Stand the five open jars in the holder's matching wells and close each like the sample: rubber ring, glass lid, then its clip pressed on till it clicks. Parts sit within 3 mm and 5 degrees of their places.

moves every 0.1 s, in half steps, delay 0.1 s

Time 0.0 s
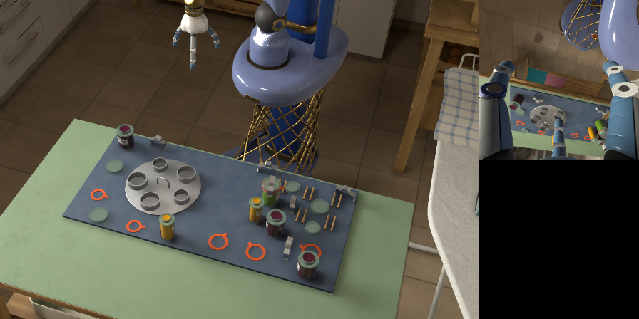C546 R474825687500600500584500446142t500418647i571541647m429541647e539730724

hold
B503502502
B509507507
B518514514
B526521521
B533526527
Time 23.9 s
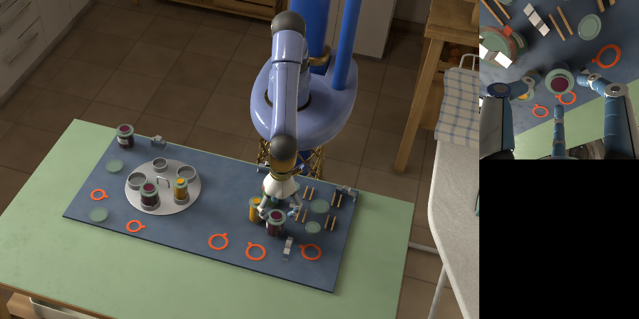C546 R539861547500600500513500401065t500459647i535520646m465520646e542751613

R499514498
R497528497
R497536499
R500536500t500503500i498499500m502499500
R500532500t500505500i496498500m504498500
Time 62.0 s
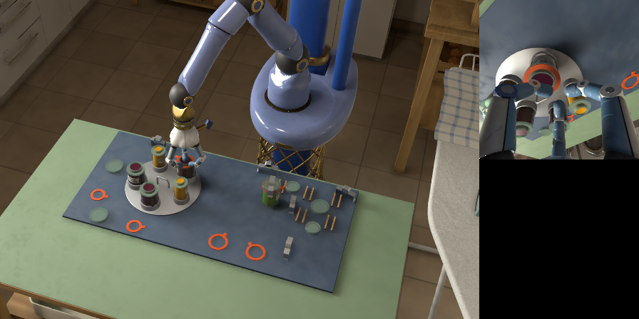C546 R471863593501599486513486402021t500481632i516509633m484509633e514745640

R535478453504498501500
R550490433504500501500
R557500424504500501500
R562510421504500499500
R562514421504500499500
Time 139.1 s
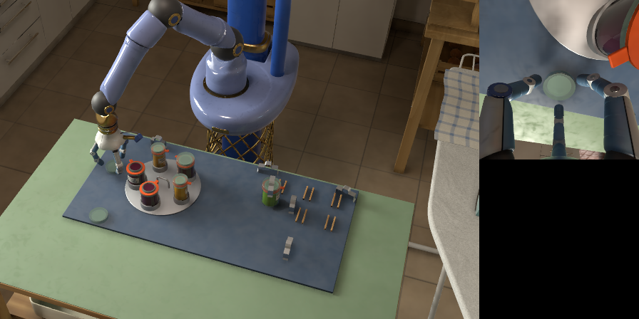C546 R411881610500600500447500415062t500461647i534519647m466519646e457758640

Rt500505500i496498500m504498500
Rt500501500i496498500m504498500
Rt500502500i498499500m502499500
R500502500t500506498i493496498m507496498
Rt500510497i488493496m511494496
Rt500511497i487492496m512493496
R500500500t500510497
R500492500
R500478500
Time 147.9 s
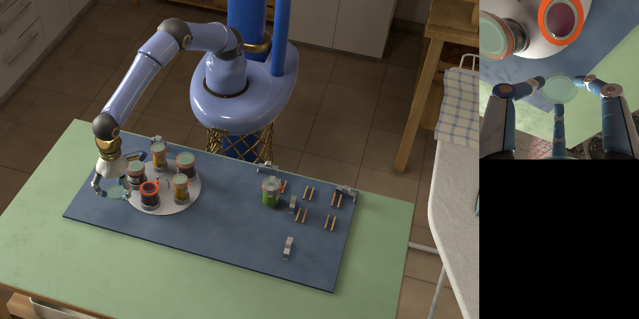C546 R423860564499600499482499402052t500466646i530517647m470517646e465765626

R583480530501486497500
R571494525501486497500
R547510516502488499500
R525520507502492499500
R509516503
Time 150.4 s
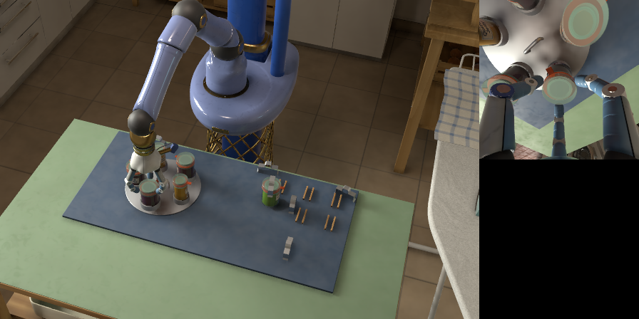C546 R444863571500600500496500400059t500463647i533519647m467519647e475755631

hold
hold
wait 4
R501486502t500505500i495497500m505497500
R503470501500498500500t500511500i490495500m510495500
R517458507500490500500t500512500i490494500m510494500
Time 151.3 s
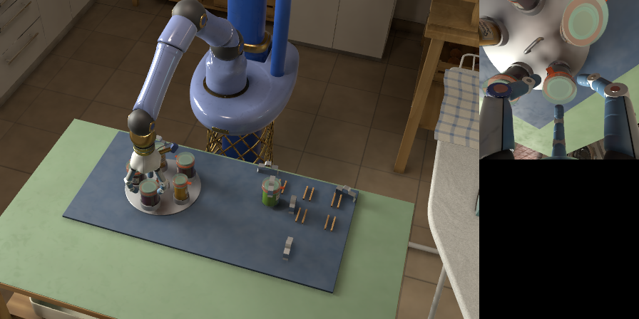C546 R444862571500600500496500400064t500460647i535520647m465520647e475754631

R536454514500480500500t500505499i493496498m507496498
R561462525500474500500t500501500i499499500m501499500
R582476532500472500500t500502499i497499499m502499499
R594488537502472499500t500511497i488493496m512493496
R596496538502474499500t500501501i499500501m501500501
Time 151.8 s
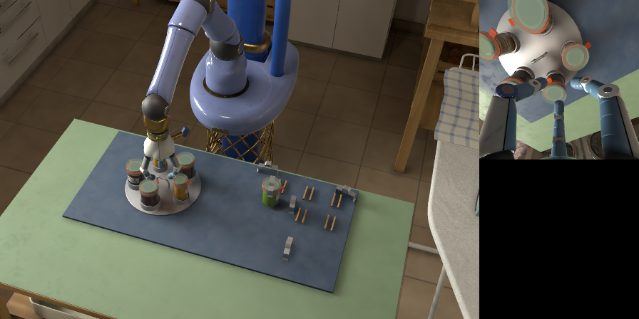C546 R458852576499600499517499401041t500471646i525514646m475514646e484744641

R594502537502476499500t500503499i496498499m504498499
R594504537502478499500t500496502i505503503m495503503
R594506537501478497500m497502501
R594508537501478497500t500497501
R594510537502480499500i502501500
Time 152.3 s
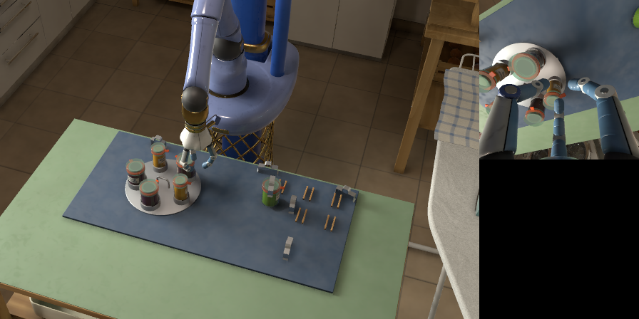C546 R484853586500600500538500407037t500473646i523514647m477513646e493738649

R596510536500480500500
R594512537499478498500
R592514537501478497500
R592516537502478499500
R594518537502476499500
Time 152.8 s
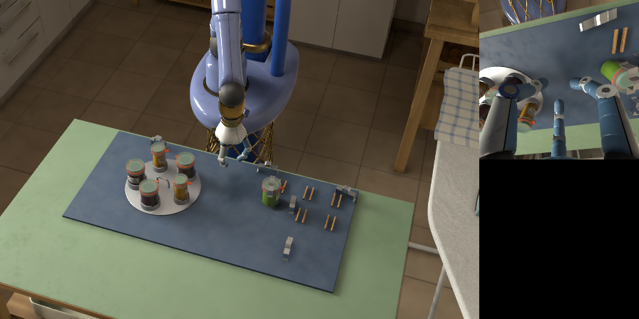C546 R507856594500600500553500415040t500472646i524514647m476514646e499737652

R591522536499476498500
R587526535499474498500
R574534528501474497500
R558540523502476499500
R534538514500482500500
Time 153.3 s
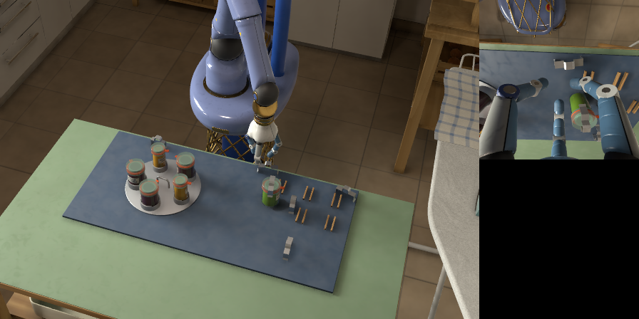C546 R532864604500600500573500431040t500472646i524514647m476514646e508739648

R516532505499490498500
R504518501499496498500
hold
hold
hold
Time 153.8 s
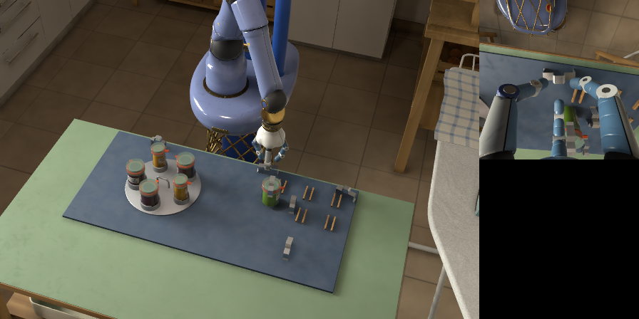C546 R535870605500600500578500437040t500472646i524514647m476514646e510741644

hold
R498512501
R498524501500498500500t500502500i498499500m502499500
R500526500t500505500i496497500m504498500
R500522500
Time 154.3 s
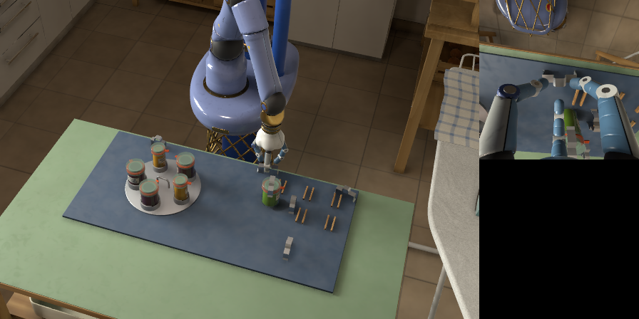C546 R535873605500600500578500437038t500473646i524514646m477514646e510742642

R498512501t500504500i496497500m504497500
R498506501t500504500i496498500m504497500
Rt500504500i496498500
R500500500t500503499i496498498m504498498
Rt500503499i495497498m504498498
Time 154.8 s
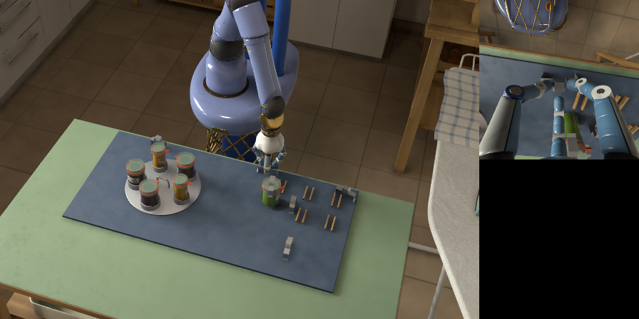C546 R535876605500600500578500438025t500479647i518511647m483510646e511744640

Rt500505498i494496497m505497498
Ri495496498
hold
R500498500i497495498
R498488501500498500500
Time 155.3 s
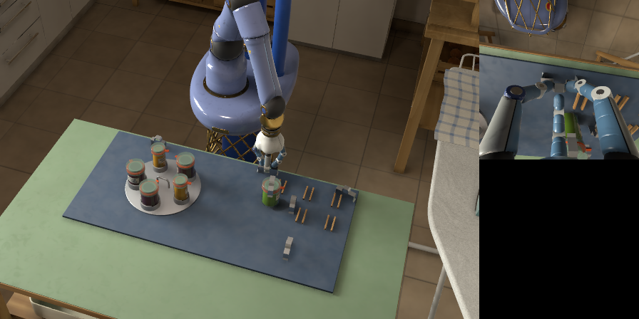C546 R535876605500600500578500437020t500480646i516511646m488507644e511744640

R494476500500494500500
R478466497500484500500
R458462495500474500500
R434458492500468500500
R417454489500466500500
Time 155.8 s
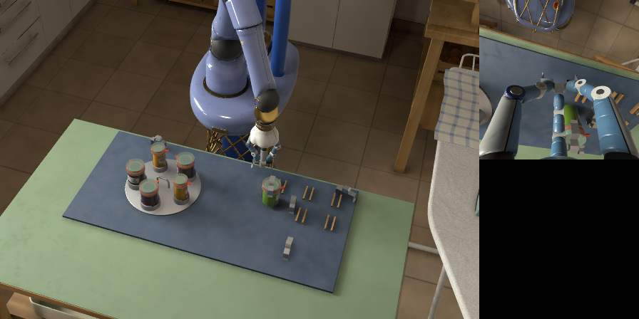C546 R526867604500600500588500452020t500480646i517511646m488507644e503739647

R406452489500468500500i497494498
R403454487500468500500
R403454487501468502500
R401456488501468502500
R401458488501470502500
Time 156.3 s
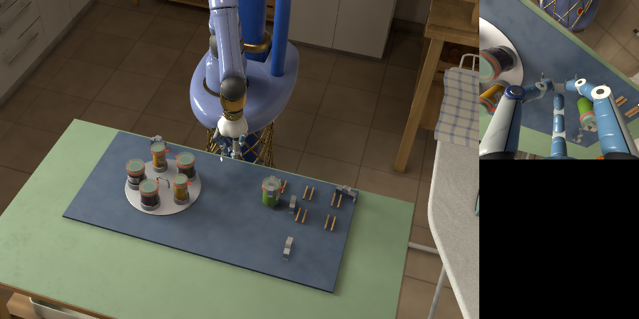C546 R503856601501600499597499477020t500480646i517511646m488507644e495735657

R401460488501468502500
R401466486501466502500
R403476487501464502500
R421494490501468502500
R443510493501472502500
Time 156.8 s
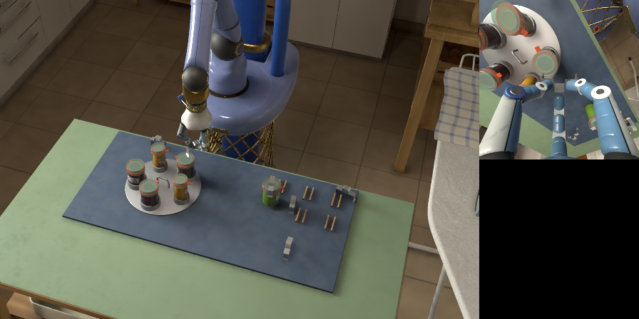C546 R477847599501600500600499507020t500480646i517511646m488507644e489734662

R467520496498478501500
R485524499498486501500
R496516499501494502500
hold
hold
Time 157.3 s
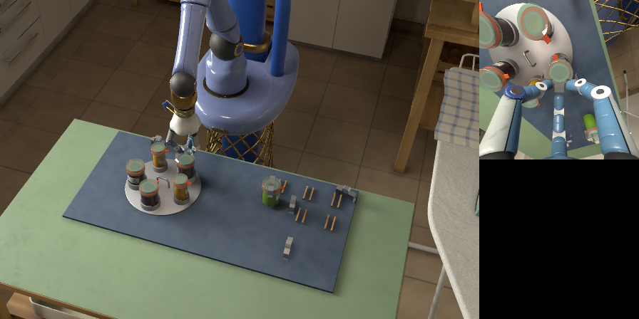C546 R471852598500600500598500522020t500480646i517511646m488507644e484736658

hold
hold
R500504500500494500500
R500512500500490500500
R501518502500492500500
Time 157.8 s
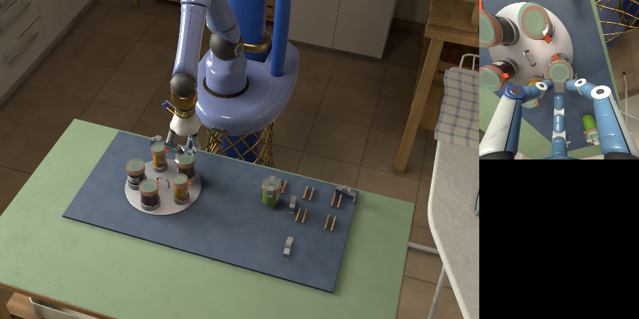C546 R471852598500600500597500524020t500480646i517511646m488507644e484736658

R501522502
R500526500
R500526500
R500524500
R500522500
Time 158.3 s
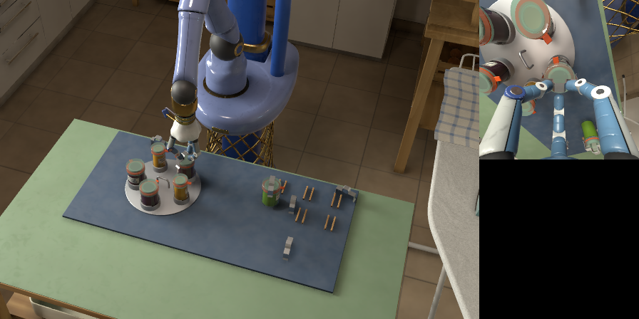C546 R471859598500600500596500527020t500480646i517511646m488507644e481738655

R500520500
R500522500
R500522500i495496499
R502520499499500498500
hold
hold
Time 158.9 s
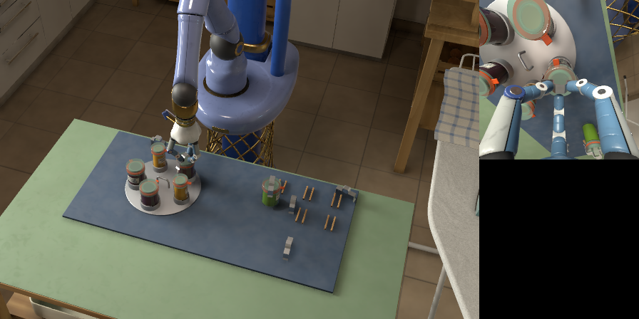C546 R471860598499600500596501527019t500481645i517512645m488507644e481739653

R502510499
R502500499
R502494499
R502490499
R500490500
hold
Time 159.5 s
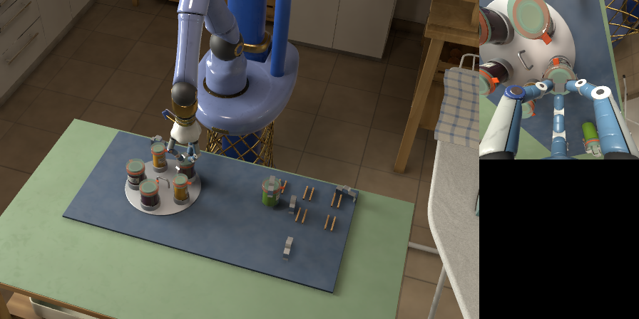C546 R471859598500600500596500527020t500481646i517512646m488507644e481738654

Rt500504499i496495498
hold
hold
R500504500t500501499i498498499
R500506500t500499500i499500500
Ri501500500m499501500
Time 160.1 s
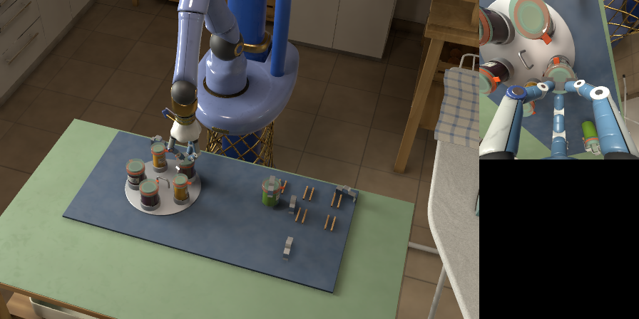C546 R471859598500600500596500527017t500483645i515511646m488507644e481738654

Rt500498500i502501500m498501500
Rt500497500i503501500m497502500
Rt500496500i503501500m497502500
Rt500491501i508503501m492504502
Ri509502501m492505502
Rt500495501i506501501m493504502
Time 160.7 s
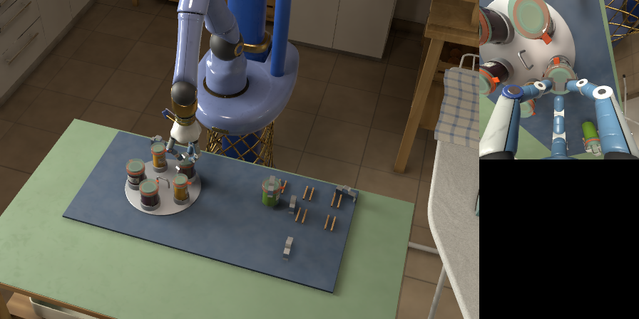C546 R471859598500600500596500527027t500477645i519513646m484509644e481738654

R500494500i502500500m496503501
R500482500m497501501
R508470498500498500500
R530466490500490500500
R557468481500482500500
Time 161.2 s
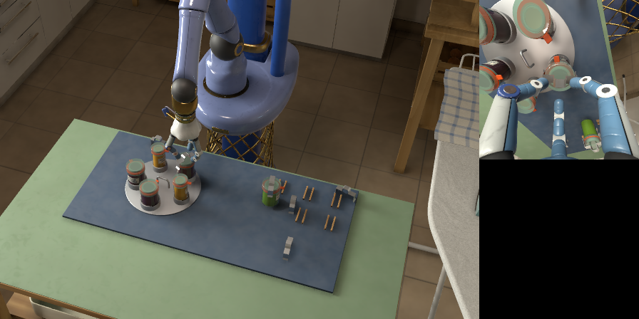C546 R472855598500600500596500528039t500472646i524514647m476513647e484737657

R582478473500480500500m500501500
R597488469500480500500
R601494469502482499500
R603496469501484497500
R603498469499484498500
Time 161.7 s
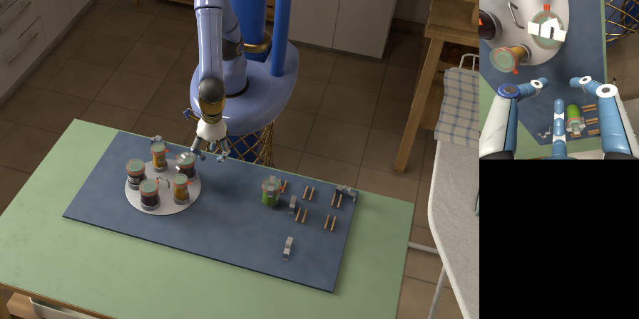C546 R496850590499600501590500544040t500472646i524514647m476514647e489737652

R603498467499484498500
R601500467499486498500
R601502467499486498500
R601504469500484500500
R603508469499484498500
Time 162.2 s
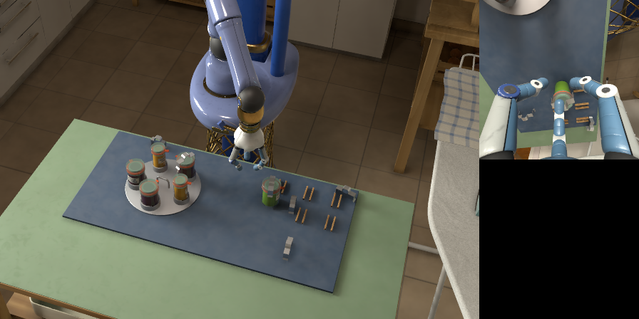C546 R523850581500600501583500556040t500472646i524514647m476514647e496743640

R601514469497484499500
R599522468497484499500
R595534469499484498500
R584548473499482498500
R559560481497484499500
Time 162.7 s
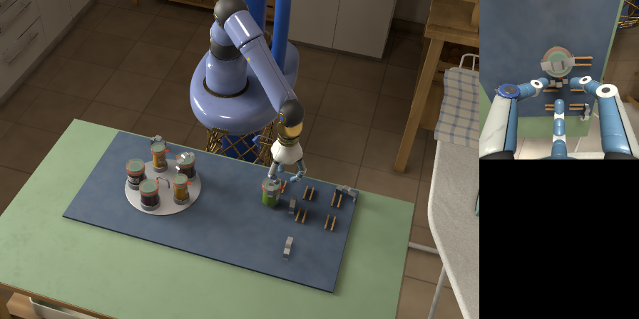C546 R549857572500600501573500568040t500472646i524514647m476514647e507755625

R534564489497488499500
R515552495
R506534498497498499500
R500516500
hold
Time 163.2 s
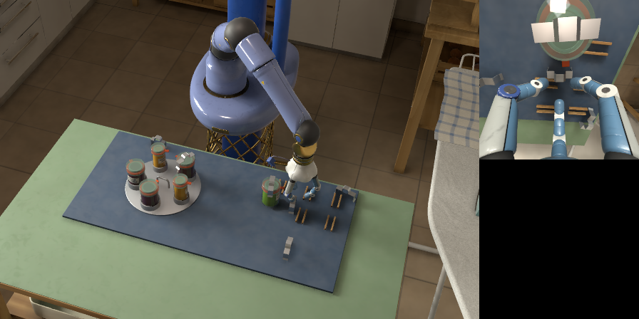C546 R556869569500600500568500574040t500472646i524514647m476514647e511761620

R498500501500498500500
hold
R498500501500500500500
hold
hold
R500512500500502500500
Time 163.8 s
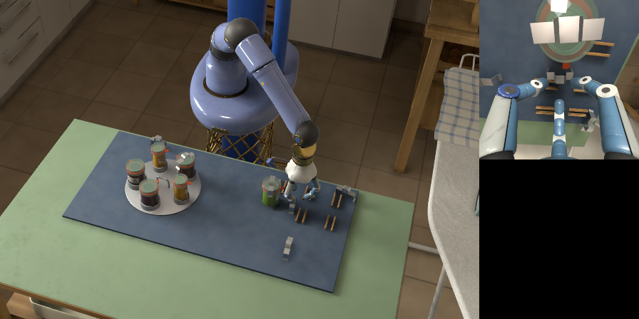C546 R556870570500600500567500574040t500472646i524514647m476514647e511762619

R501526502t500502500i498499500m502498500
R499528503500502500500t500505500i496498500m504497500
R500520500i496498500m504497500
R500512500t500505500i496498500m505497500
Rt500505500i496498500m504498500
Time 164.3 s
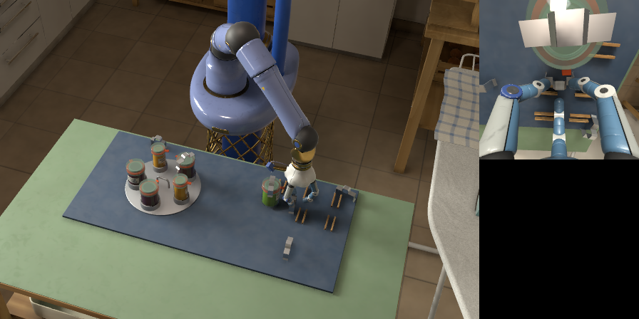C546 R556875570500600500568500573031t500477646i521512647m480512647e512764618

Rt500501500i499500500m501499500
Rt500503499i495497498m505497498
R500500500t500504498i494496497m506497497
hold
hold
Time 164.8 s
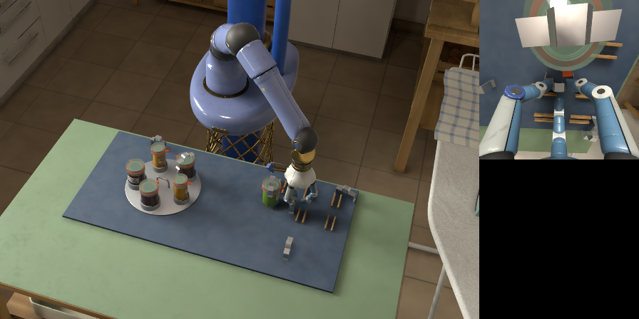C546 R556876570500600500568500573022t500480646i517511646m486508645e512764617

R500484500500502500500i497496499
R499466503500504500500
R497444503500512500500
R492428502500520500500
R485418505500528500500
